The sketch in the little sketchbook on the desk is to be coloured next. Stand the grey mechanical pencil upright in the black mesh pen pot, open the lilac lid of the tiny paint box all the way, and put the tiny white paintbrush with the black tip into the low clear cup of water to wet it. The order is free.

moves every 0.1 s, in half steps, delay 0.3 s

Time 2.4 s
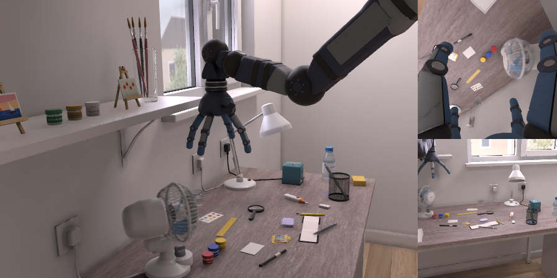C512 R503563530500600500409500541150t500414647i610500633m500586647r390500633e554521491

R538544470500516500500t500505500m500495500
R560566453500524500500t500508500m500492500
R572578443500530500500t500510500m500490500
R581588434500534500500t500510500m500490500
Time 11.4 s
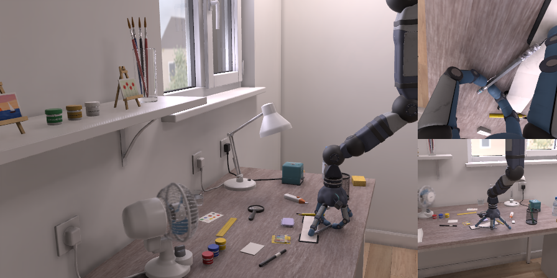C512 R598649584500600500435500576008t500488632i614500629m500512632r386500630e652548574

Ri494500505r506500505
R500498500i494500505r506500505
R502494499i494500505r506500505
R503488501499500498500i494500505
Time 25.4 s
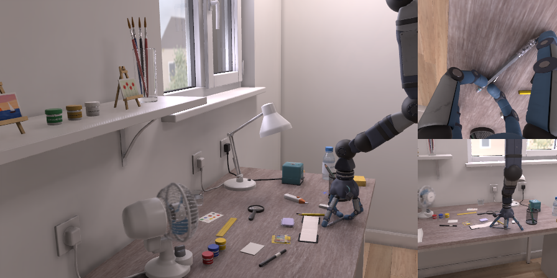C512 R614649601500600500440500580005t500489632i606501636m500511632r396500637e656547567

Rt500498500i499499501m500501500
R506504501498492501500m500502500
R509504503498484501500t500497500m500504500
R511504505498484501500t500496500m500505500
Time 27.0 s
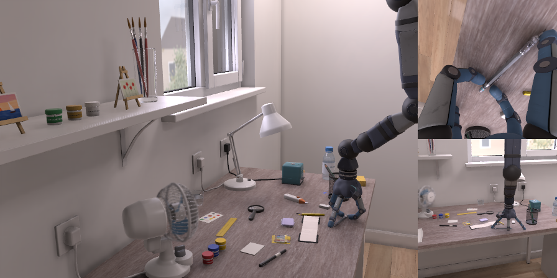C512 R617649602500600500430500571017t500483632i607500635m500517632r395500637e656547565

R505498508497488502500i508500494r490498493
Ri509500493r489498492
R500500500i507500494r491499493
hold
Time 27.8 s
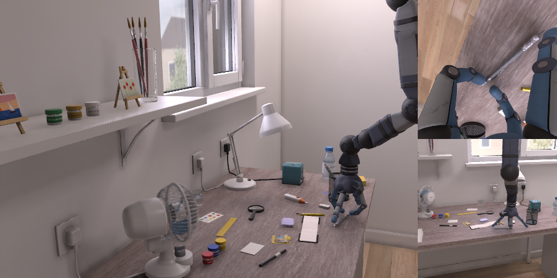C512 R618646604498600497423500564017t500483632i611500632m500517632r387500631e654547563

R500506500502498499500
R500508500
R498506501500498500500
R498504501
R500506500
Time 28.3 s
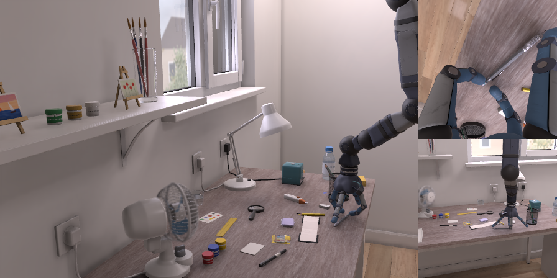C512 R618647604498600498423500564017t500483632i611500633m500517632r386500629e655547563

R500506500
R500504500i502500498
R500504500i503500498
R500506500i503500497
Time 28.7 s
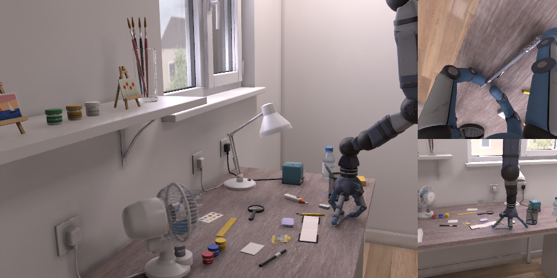C512 R617648604498600498422500563017t500483632i611500633m500517632r386500629e654547564

hold
Ri503500497
hold
Ri501500499
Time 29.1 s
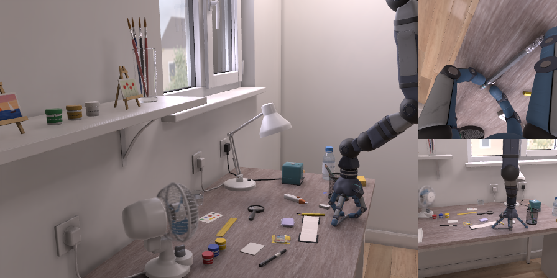C512 R617649604498600498422500563017t500483632i613500631m500517632r386500629e654547565

hold
Rt500501500i499500501m500499500
Rt500505500m500496500
hold
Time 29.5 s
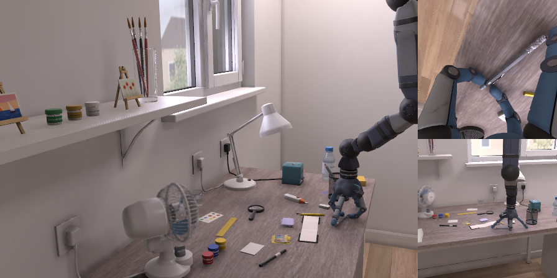C512 R617649604498600498422500563017t500483632i615500628m500517632r386500629e654547565

Rt500504500m500496500
Rt500504500m500495500
Rt500504500
Rt500505500m500495500
Rt500501499m500498498
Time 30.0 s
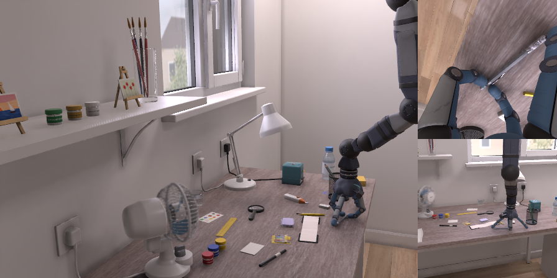C512 R617649604498600498422500563009t500488632i614500629m500513632r386500629e654547565

R500504500t500501498i495500505m500496497r505500504
Ri494500505m500496496r506500505
Rt500503498i494500505m500495497r506500505
Ri494500505m500495498r506500505
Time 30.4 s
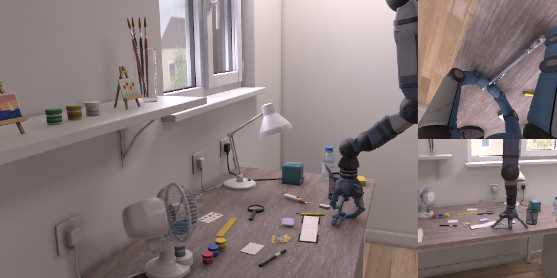C512 R617649604498600498422500563003t500491633i614500629m500511633r386500629e654547565

hold
hold
Ri494500505r506500505
hold
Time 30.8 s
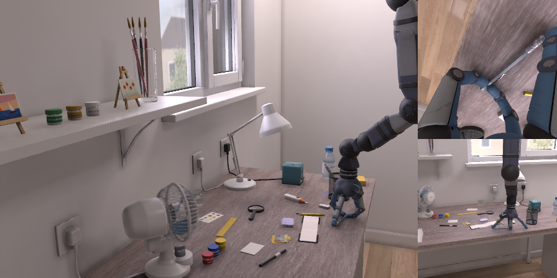C512 R617649605498600498422500563003t500491632i612500631m500510632r388500631e654547565

hold
R501500497t500503499m500497498r506500505
R502500496500498500500t500502499i495500504r505500504
R502498496i497500503m500498499r502500502
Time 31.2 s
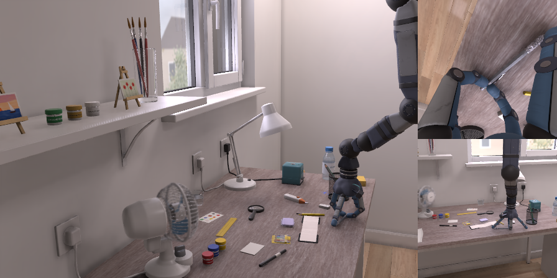C512 R617649605499600498422500563003t500491632i612500631m500510632r389500632e654547565

R501494497t500501499i498500502m501498499r501500501
R499492498502500499500i499500501r499500499
R499488498503500498500r498500498
R501484497i501500499m500499499
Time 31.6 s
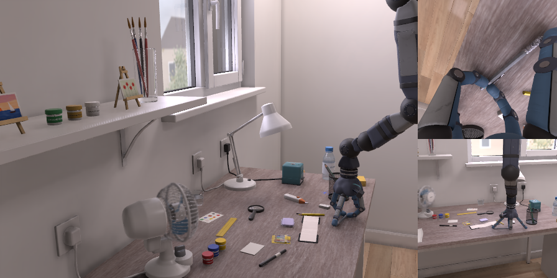C512 R618649604499600498422500562002t500491632i611500633m500510632r391500634e654547564

R499480498r497500497
R496478498i502500498
R495474496t500501500r495500496
R495470492
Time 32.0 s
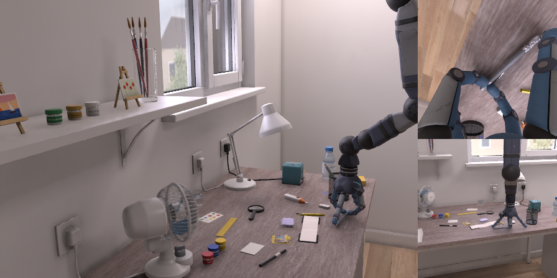C512 R618646604500600500422500562003t500491633i610500633m500510633r393500635e656546563

R493466490
R490464488
R487464484
R486466483
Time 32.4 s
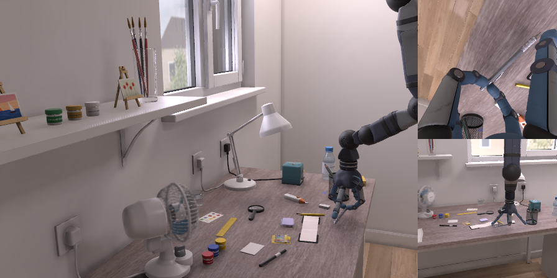C512 R617640603500600500422500562003t500491633i609500634m500510633r390500634e659546561

R485466481
R481468479
R480472477
R480476477
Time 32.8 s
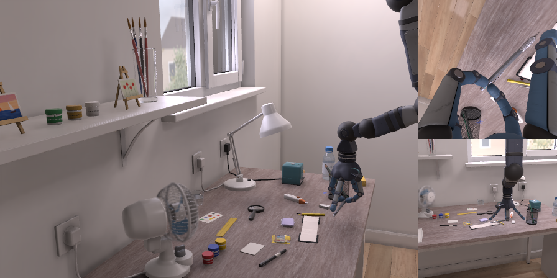C512 R614632600500600500422500562003t500491633i609500634m500510633r388500632e663545561

R480478477
R481482479500500500500
R484486479
R487490484
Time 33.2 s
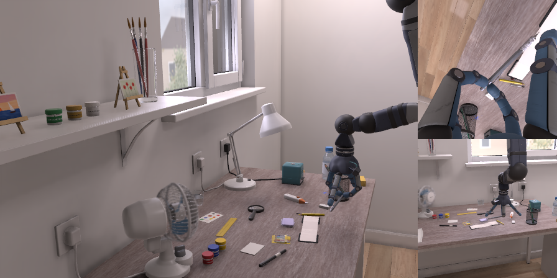C512 R610626595500600500422500562003t500491633i609500634m500510633r388500632e667544563

R491494489
R494498494
hold
R500500500
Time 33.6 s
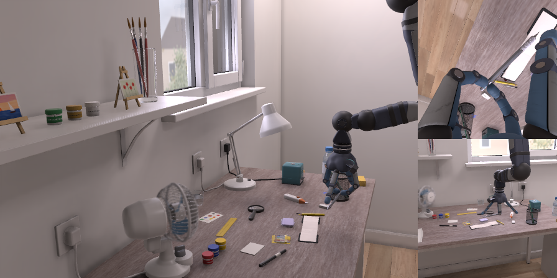C512 R607622590500600501422499562003t500491633i609500634m500510633r388500632e668544567

hold
Rt500502498m501498499
R498498504499498503500
R494498509502496506500i503500498r501500500
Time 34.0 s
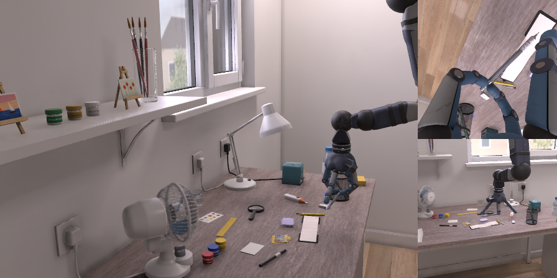C512 R606622589500600500422500562003t500491633i609500634m500510633r388500632e668545568

R489496517505494508500r501500501
R485494524508490512500i502500499
R483490533511486517500
R482488538516484521500
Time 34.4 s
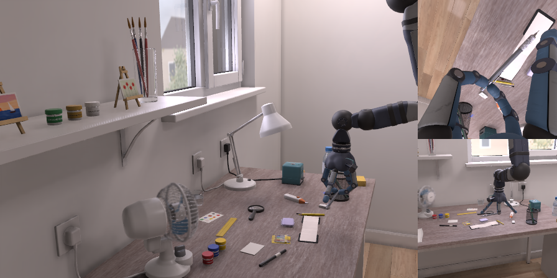C512 R605622591497600501421497561003t500491633i610500634m500510633r390500633e668544566

R482484545519484521500
R483482550520484520500
R487480549524482518500
R491478549527484516500
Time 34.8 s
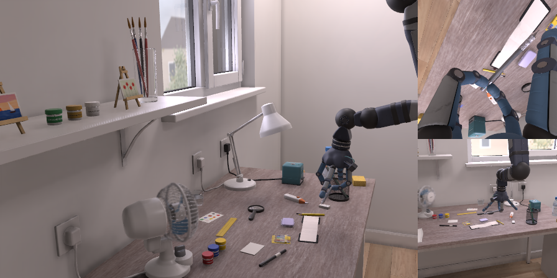C512 R600619599483598509416481551003t500491633i609500634m500510633r390500633e669544564

R495478551529486515500
R498478552530486513500
R502478551533486510500
R507476551534486509500
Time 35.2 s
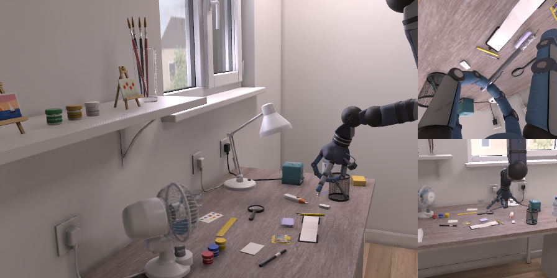C512 R597614610468592523414462535003t500491633i609500634m500510633r389500633e670542558

R511478550535488506500
R515478548535490503500
R518478546539492501500
R523478542539492498500
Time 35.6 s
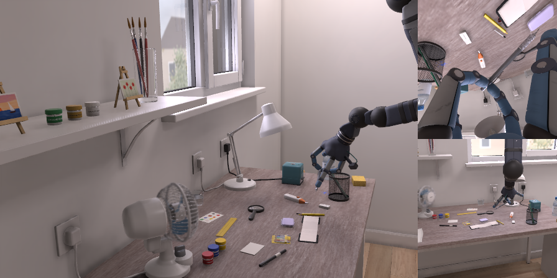C512 R597609622458581541415449514003t500491633i609500634m500510633r389500633e670541552

R527480542540494495500
R528480539539496494500
R533480536539496491500
R535480532541498490500
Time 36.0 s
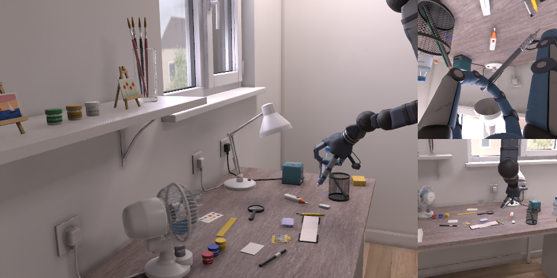C512 R601604632455567559415448493003t500491633i609500634m501510633r389500633e668539546

R540482529542500487500
R543482525539502484500
R545482521538504482500e483498489
R544484516540506481500e468500485
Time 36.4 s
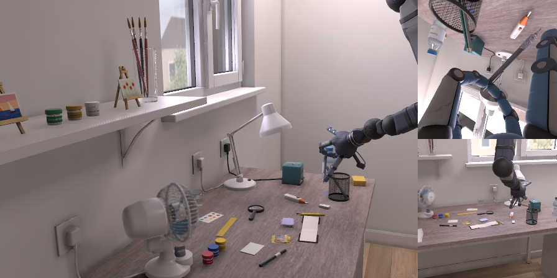C512 R608599640457549576412459477003t500491633i609500634m501510633r389500633e665538541

R543484510537508480500e461502485
R540484507533508481500
R534488504527508482500m499497499
R527490501519506485500
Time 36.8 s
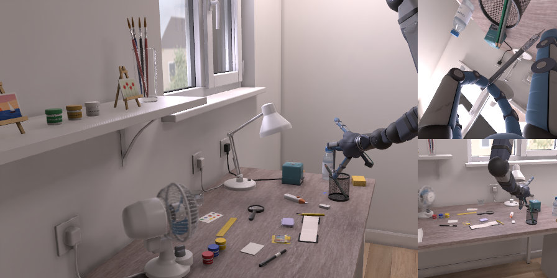C512 R618595645465529589407481470003t500491632i609500634m501510633r389500633e661538538

R519494500513504491500
R512496500508504495500
hold
hold
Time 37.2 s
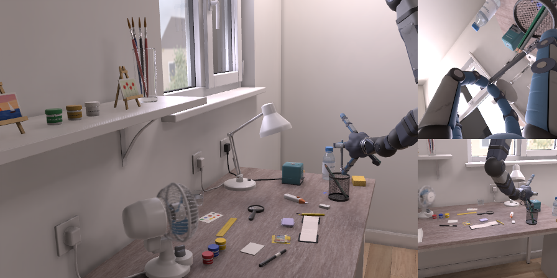C512 R625591646473516595404497473003t500491632i609500634m500510633r389500633e657538537

R503500501
hold
hold
R497502507496500498500
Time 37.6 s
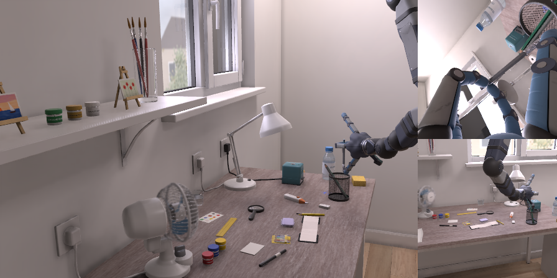C512 R626591646474514596403500474003t500491632i609500634m500510633r389500633e654538537

R495504515489500495500t500501500m500498498
R493504526480500494500e517500508
R492506532471500493500i502500498e515504512
R491510537466500491500r499500499e489508517
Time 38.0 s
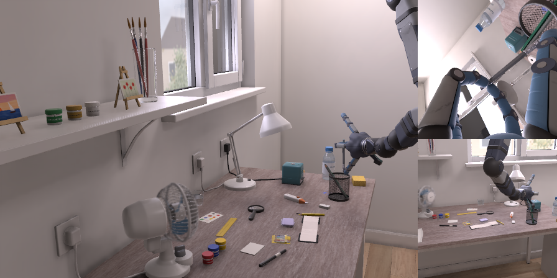C512 R625591647474517595403500474003t500491632i609500634m500510633r389500633e654538537

R489514538463500491500
R492518539462500489500i504500497
R491520537462500489500
R490520535463500491500
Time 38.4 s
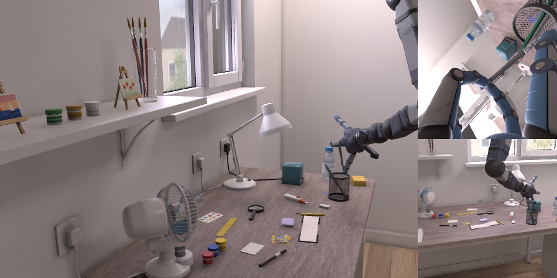C512 R623594654476539589403500474003t500491633i608500635m500510633r390500633e654539539

R492520532466500491500
R495518525471500493500m500499499r497500497
R496516519477500494500
R495514515482500495500
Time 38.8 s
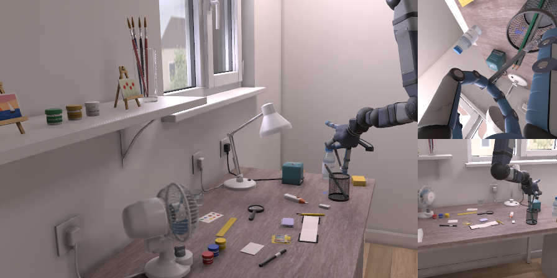C512 R621599662480563575404500474003t500491633i611500633m500510633r391500634e652544550

R497508509488500496500
R499504503
R500502500497500499500
hold
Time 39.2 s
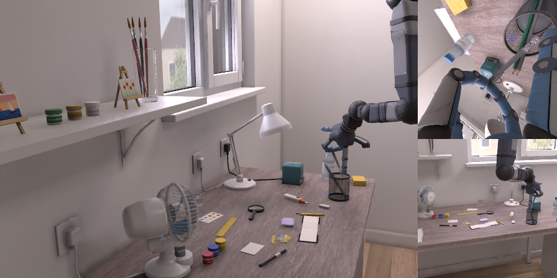C512 R620603665483575564404501474003t500491633i611500632m500510633r392500635e649546560

hold
R502508499
R503514498
R504512495501502502500
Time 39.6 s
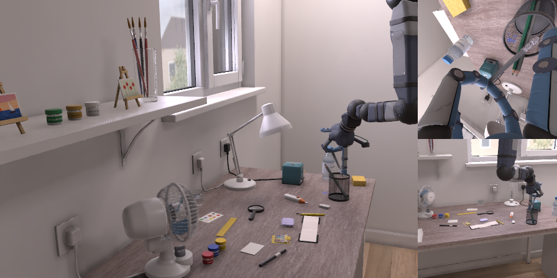C512 R620603665483576562404501474003t500491633i611500632m500510633r392500635e648547562

R503508493504502502500
R505500485512500504500
R506492477519500504500
R507490471522500505500
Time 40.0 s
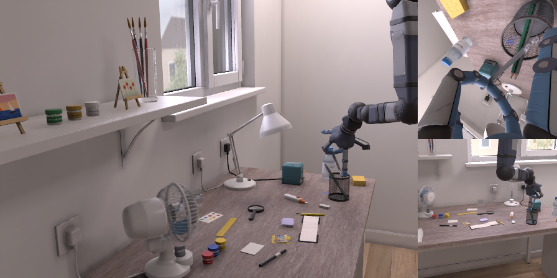C512 R621605665483576563403500474003t500491633i611500632m500510633r392500635e648547562

R505488475523500506500
R506494480520500506500
R505500482518500505500
R503506486517500503500
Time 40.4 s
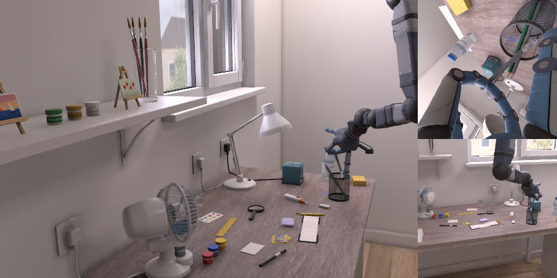C512 R622603660481566573403500474003t500491633i611500632m500510633r392500635e651545553

R503510486515500505500
R503512491512500504500
R502512492508500502500
R499508496
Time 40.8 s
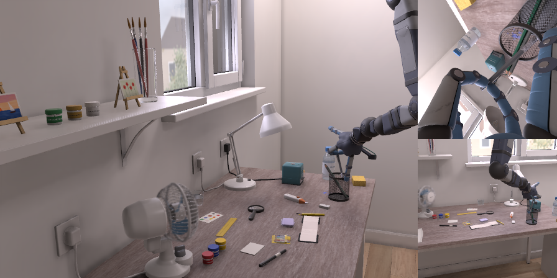C512 R623604657478555581403500474003t500491633i611500632m500510633r392500635e652543547

hold
hold
hold
R501504497503498501500
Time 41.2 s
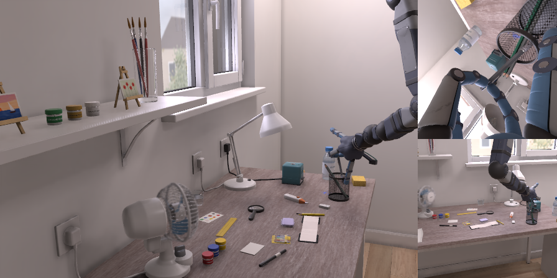C512 R623605655478550584403500474003t500491633i611500632m500510633r392500635e652542546

R499510496506498501500
R495516492506496498500
R489522491507492496500
R486526490508492495500
R487526492509492496500
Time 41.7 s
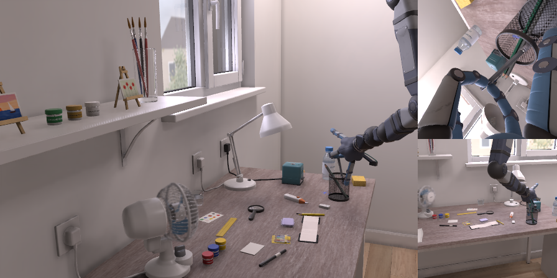C512 R623606655477548584404500473003t500491633i611500632m500510633r392500635e651542546

R487526492508490497500
R487526492507492496500
R488524493507494496500
R491520494506494498500
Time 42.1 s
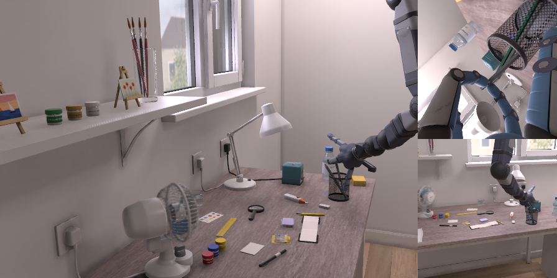C512 R621611653473544586405505468003t500491633i611500632m500510633r392500635e653543548

R493518493504494499500
R494516494503496498500
R494512499
R494510499499498498500
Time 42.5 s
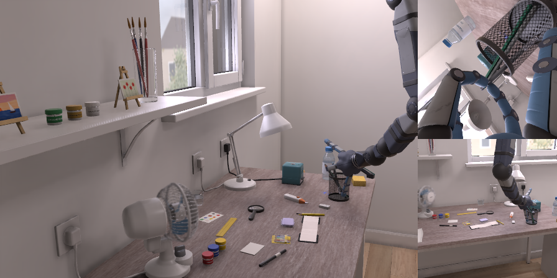C512 R618617651470540587407509463003t500491633i611500632m500510633r392500635e652544552

R497506499
hold
hold
Rm500499500r496500497
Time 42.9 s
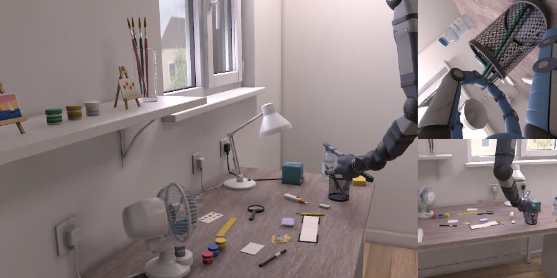C512 R617619651468539586409511461003t500491633i611500632m500510633r392500635e652545554

Rt500500499r499500499
Rt500499500i501500500m500501500r501500500
Rr501500501
Rt500499500m500502500
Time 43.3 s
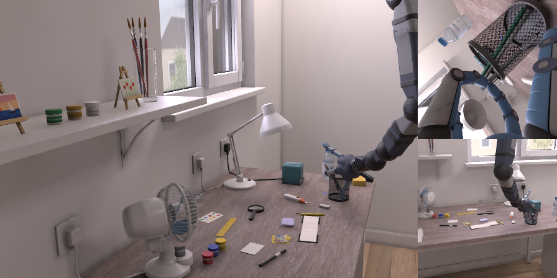C512 R617620651468539586409511461003t500491633i611500632m500510633r392500635e652545555

Rt500496500i502500499m500503500r495500496
Rt500493500i502500498m500506500r494500495
Rt500491500i502500498m500509500
Rt500491500i502500498m500510500
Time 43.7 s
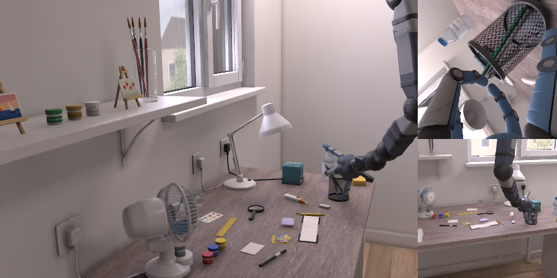C512 R617620651468539586409511461005t500490633i611500632m500511633r394500636e652545555

Rm500507500r496500497
Rr496500496
Rr496500496
hold
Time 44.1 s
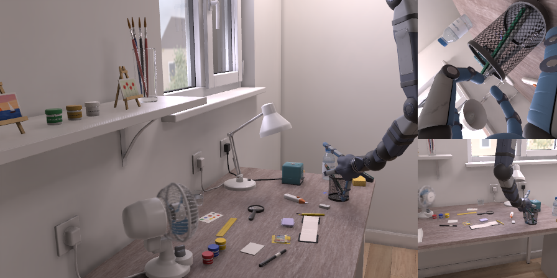C512 R617620651468539586409511461023t500480633i613500630m500519633r390500634e652545555

hold
R499500498
R502498492e495500492
R505496485e492498484
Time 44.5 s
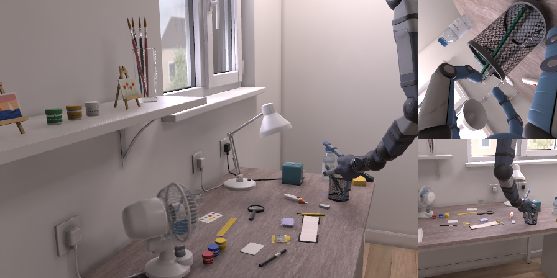C512 R617620651468539586409511461030t500477633i614500629m500523633r386500630e652545555

R507496481502500499500e494496480
R505498478e519494485
R507496481e546494496
R505494489e538496504
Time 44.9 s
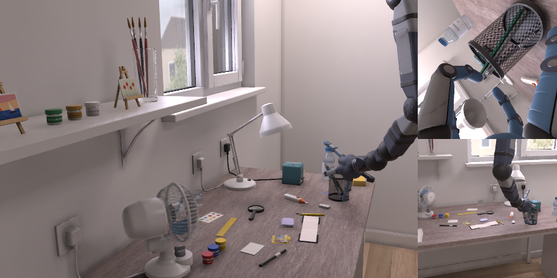C512 R618619649468539586409511461030t500477633i614500629m500523633r386500629e651545553

hold
hold
hold
R500498488495500503500t500498500m500502500
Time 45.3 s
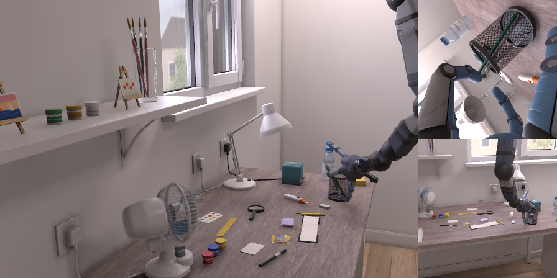C512 R619618645468539586409511461030t500477633i614500629m500523633r386500629e657544551

R495494477489500509500t500494500m500505500e501492473
R481498479483500514500t500491500m500509500e495492474
R465502487476498518500t500490504m500511504
R455504486470498520500t500489508m500511508
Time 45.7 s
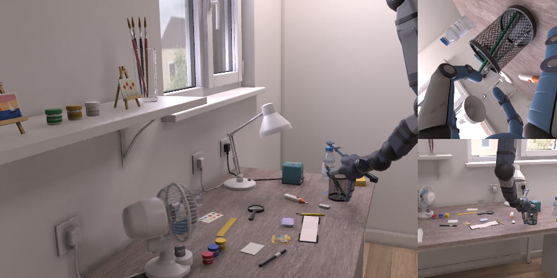C512 R619618644467540586409510461030t500477633i614500629m500523633r386500629e658543550

R449506481464498521500
R441506476459498522500
R436506472457498521500t500498502
R438508467454500518500t500500499
